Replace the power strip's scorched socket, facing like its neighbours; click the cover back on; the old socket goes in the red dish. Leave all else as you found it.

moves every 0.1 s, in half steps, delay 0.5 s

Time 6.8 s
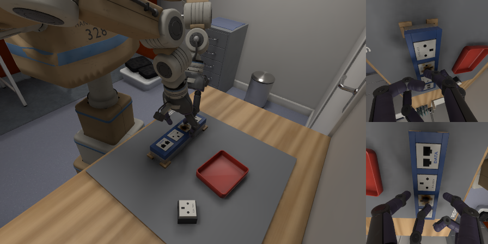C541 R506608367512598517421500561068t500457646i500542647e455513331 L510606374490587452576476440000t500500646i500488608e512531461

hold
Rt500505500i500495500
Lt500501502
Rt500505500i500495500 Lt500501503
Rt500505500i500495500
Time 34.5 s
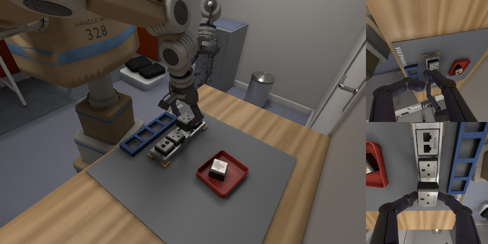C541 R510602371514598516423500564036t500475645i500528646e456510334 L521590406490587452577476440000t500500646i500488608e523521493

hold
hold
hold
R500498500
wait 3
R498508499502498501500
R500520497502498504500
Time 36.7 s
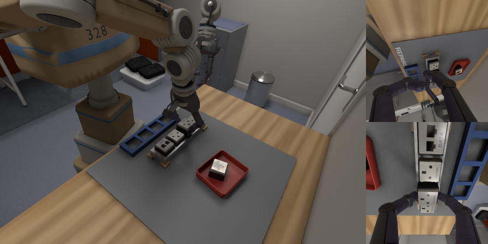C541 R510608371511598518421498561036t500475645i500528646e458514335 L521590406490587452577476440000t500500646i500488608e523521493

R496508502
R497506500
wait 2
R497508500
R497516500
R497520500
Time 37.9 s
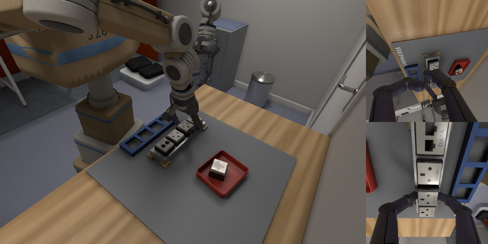C541 R510611371511598518421498561036t500475645i500528646e459516335 L520590406490587452577476440000t500500646i500488608e523521493

R496510502
R496500502
R496498502 L497496500
hold
hold
hold
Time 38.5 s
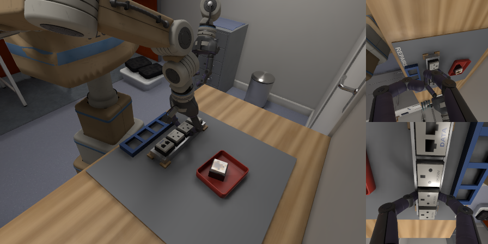C541 R510612371512598518421498561036t500475644i500528645e459518335 L520590406490587452577476440000t500500646i500488608e523521493

Rt500531486i500454477
Rt500511497i500482496
Rt500499500i500501500
Rt500497500i500503500
Rt500496500i500504500
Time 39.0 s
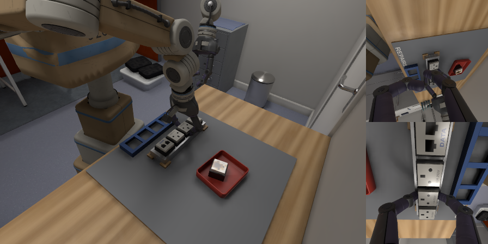C541 R510612371511598518421498561036t500475644i500528645e459517335 L520590406490587452577476440000t500500646i500488608e523521493

Rt500485500i500513500
Rt500484501i500513501
Rt500490501i500508500
Ri500502500
hold
R497492500
R497466500
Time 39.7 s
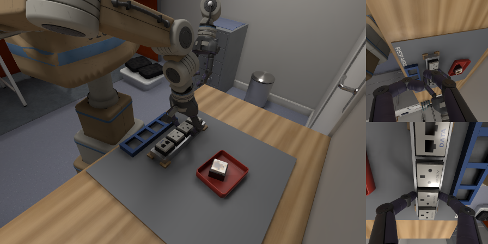C541 R510612371511598518421498561049t500468645i500534646e459517335 L520590406490587452577476440000t500500646i500488608e523521493

R487442502
R451450506e470460477
R411474506498500499500e458470460
R387490507e452482449
R387498507500502500500e457492455
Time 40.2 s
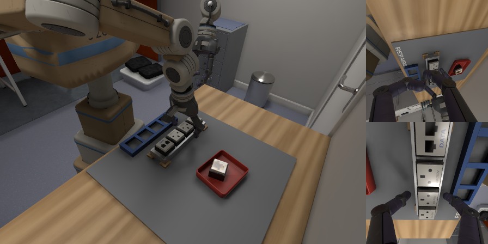C541 R510612371511598517421498561068t500458646i500542646e459517335 L520590406490587452577476440000t500500646i500488608e523521493

R408518506500502500500e473504470
R435536505e491522479
R466530503e502522491
R486514501
hold
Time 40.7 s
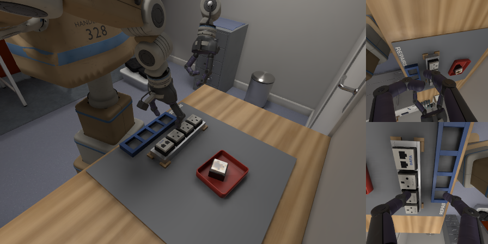C541 R492603372513598517421500561067t500458646i500542646e450509327 L520590406490587452577476440000t500500646i500488608e523521493

R497500503
hold
hold
hold
R500516503
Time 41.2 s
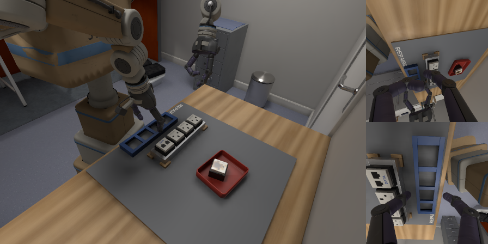C541 R481609373513598517421500562067t500458646i500542646e447512322 L521590406490587452577476440000t500500646i500488608e523521493

R502534504
R500542503
R499536502
R497522503
hold
R499498502
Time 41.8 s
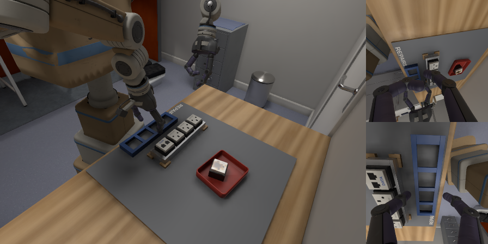C541 R481612373513598517421500562067t500458646i500542646e447513323 L520590406490587452577476440000t500500646i500488608e523521493

hold
Rt500505500i500495500
hold
Rt500505500i500495500
Rt500505500i500495500
Rt500505500i500495500
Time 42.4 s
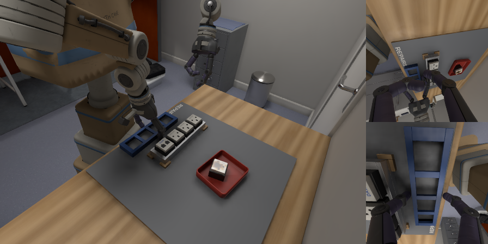C541 R482618373513598517421500562067t500458646i500542646e450519323 L520590406490587452577476440000t500500646i500488608e523521493

Rt500500501i500495500
Rt500515497i500477495
Rt500531489i500456482
R497496500t500544480i500443468
R499484502
R499468502t500543480i500442466
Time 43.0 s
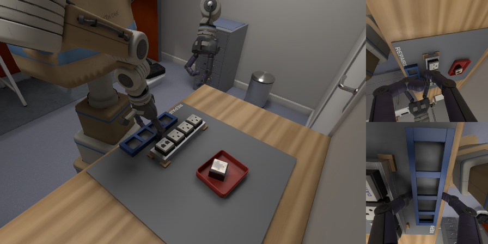C541 R482618373513598517421500562055t500464646i500535647e450519323 L520590406490587452577476440000t500500646i500488608e523521493

R499448502
R503432500t500542481
R529436493
R560454485e504474517
R589476478e522492527
R596492476e533506533
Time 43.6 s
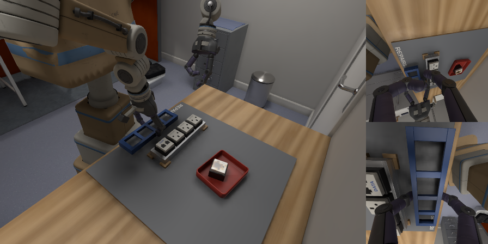C541 R482614373513598517421500562050t500467645i500534646e449517323 L520590406490587452577476440000t500500646i500488608e523521493

R581506479e534514531
R556512487
R528520492
R507524498
R499518502
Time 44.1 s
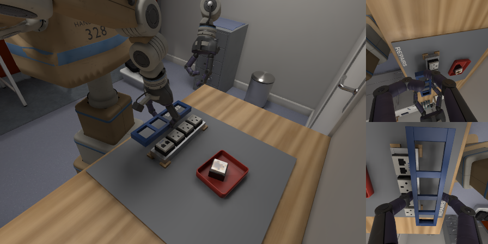C541 R496603369512598517421499562050t500467645i500534646e448509325 L520590406490587452577476440000t500500646i500488608e523521493

hold
R497500500
hold
hold
hold
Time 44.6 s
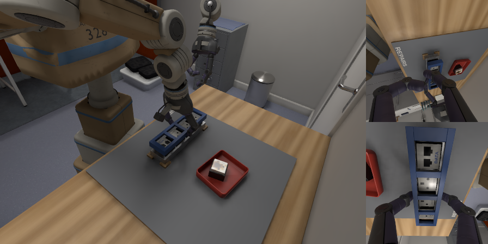C541 R506608367512598517421499562050t500467645i500534646e454513330 L520590406490587452577476440000t500500646i500488608e523521493

hold
R499500502
R499504502499498502500
R498504499
R498504499
R499502502
R499500504
R496502505
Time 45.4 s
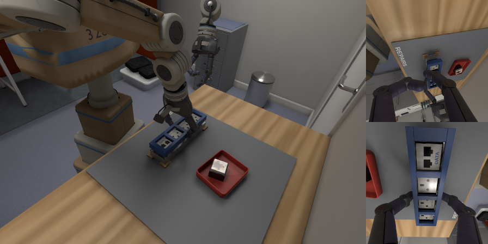C541 R506609366513598517421500562050t500467645i500534646e455514330 L520590406490587452577476440000t500500646i500488608e523521493

hold
R496502502
R497500500
hold
hold
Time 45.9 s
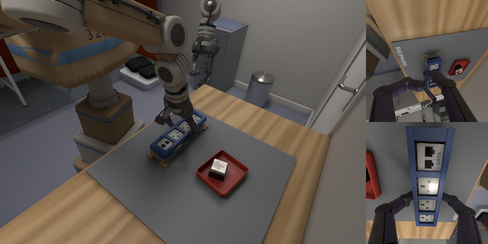C541 R506610366512598516421499561050t500467645i500534646e455515331 L520590406490587452577476440000t500500646i500488608e523521493

hold
R497506500
R497514500
R497518500
R497524500
